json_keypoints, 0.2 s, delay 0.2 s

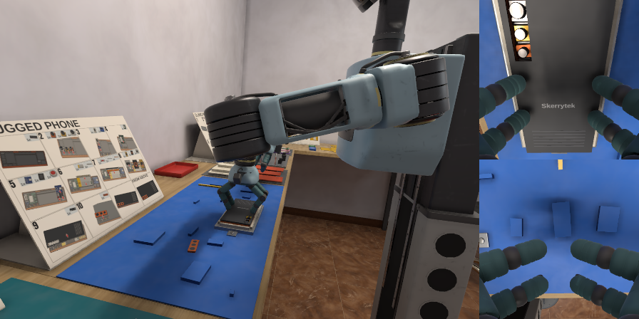R 363 -229 86, 26 -1 -97, -2 -100 0, 17, tips 19 -17 109, 19 17 109, -19 17 110, -19 -18 109. L 368 1 27, 0 0 -100, 100 -3 0, 54, tips 19 35 118, 19 -36 118, -19 -35 118, -19 35 118. Base. Camera 238 708 326, 20 -96 -21, -97 -21 6
{"right": {"points": [331.4, -227.9, 201.8, 363.1, -209.8, 86.0, 362.2, -247.2, 85.9], "thumb": [18.6, -17.0, 109.4], "index": [18.6, 16.7, 109.1], "middle": [-18.6, 17.3, 109.6], "ring": [-18.6, -17.5, 109.2]}, "left": {"points": [368.6, 1.3, 146.8, 405.4, 0.2, 26.7, 331.0, 2.7, 26.9], "thumb": [18.6, 35.1, 117.9], "index": [18.6, -35.5, 117.9], "middle": [-18.6, -35.4, 118.2], "ring": [-18.6, 35.2, 117.8]}, "base": [0.0, 0.0, 0.000]}

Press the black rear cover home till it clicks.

{"right": {"points": [331.4, -227.6, 201.9, 363.1, -209.6, 86.0, 362.2, -247.0, 86.0], "thumb": [18.6, -16.9, 109.4], "index": [18.6, 16.8, 109.2], "middle": [-18.6, 17.6, 110.4], "ring": [-18.6, -17.6, 109.1]}, "left": {"points": [368.4, 2.5, 139.4, 405.3, 1.3, 19.4, 331.0, 3.8, 19.5], "thumb": [18.6, 35.5, 117.9], "index": [18.6, -35.6, 117.8], "middle": [-18.6, -36.0, 118.6], "ring": [-18.6, 35.3, 117.7]}, "base": [0.0, -0.1, 0.000]}
